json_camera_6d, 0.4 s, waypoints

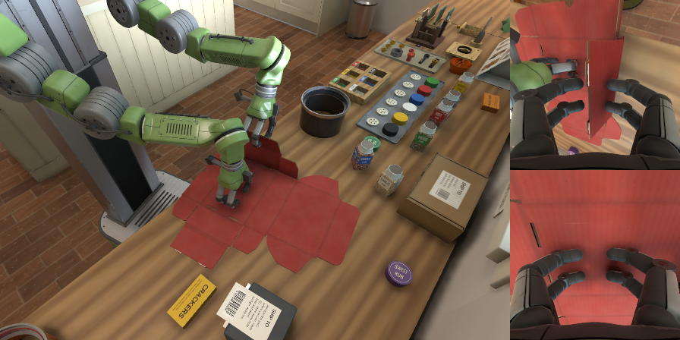R -59 79 879, 1 64 77, 47 -68 56, 30, tips 18 -23 130, 18 23 130, -18 23 130, -18 -23 130. L 4 -85 869, -16 82 55, 46 -43 78, 30, tips 18 23 131, 18 -23 130, -18 -23 131, -18 23 131. Base. Camera 727, 0 -64 -77
{"right": {"position": [-0.059, 0.079, 0.879], "rotation": [-0.881, -0.359, 0.308, 0.472, -0.681, 0.559], "gripper": 0.030, "thumb": [0.018, -0.023, 0.130], "index": [0.018, 0.023, 0.130], "middle": [-0.018, 0.023, 0.130], "ring": [-0.018, -0.023, 0.130]}, "left": {"position": [0.004, -0.085, 0.869], "rotation": [-0.875, -0.372, 0.309, 0.458, -0.433, 0.776], "gripper": 0.030, "thumb": [0.018, 0.023, 0.131], "index": [0.018, -0.023, 0.130], "middle": [-0.018, -0.023, 0.131], "ring": [-0.018, 0.023, 0.131]}, "base": [0.000, 0.000, 0.000]}

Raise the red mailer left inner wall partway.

{"right": {"position": [-0.062, 0.085, 0.886], "rotation": [-0.881, -0.363, 0.305, 0.474, -0.675, 0.566], "gripper": 0.039, "thumb": [0.018, -0.023, 0.131], "index": [0.018, 0.031, 0.135], "middle": [-0.018, 0.026, 0.132], "ring": [-0.018, -0.025, 0.132]}, "left": {"position": [0.016, -0.124, 0.851], "rotation": [-0.875, -0.372, 0.309, 0.445, -0.366, 0.818], "gripper": 0.030, "thumb": [0.018, 0.022, 0.130], "index": [0.018, -0.023, 0.131], "middle": [-0.018, -0.023, 0.131], "ring": [-0.018, 0.023, 0.130]}, "base": [0.000, 0.000, 0.000]}
